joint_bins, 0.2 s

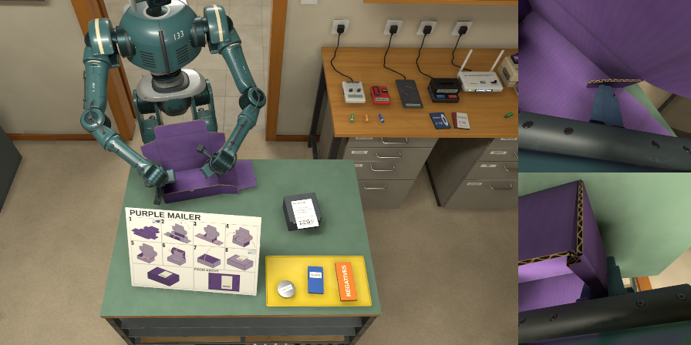R joints 68 13 -82 53 93 -102 42, 459 -95 910, -53 3 -85, -2 -100 -3, 9. L joints 61 15 -64 58 87 -108 -110, 455 92 931, -55 -19 -81, -46 88 11, 0. Torso joints 487. Base. Camera 1459 14 2269, -57 16 -81, 24 97 2

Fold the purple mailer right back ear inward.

128 128 128 128 128 128 128 11 139 121 102 131 139 129 146 0 127 128 128 128
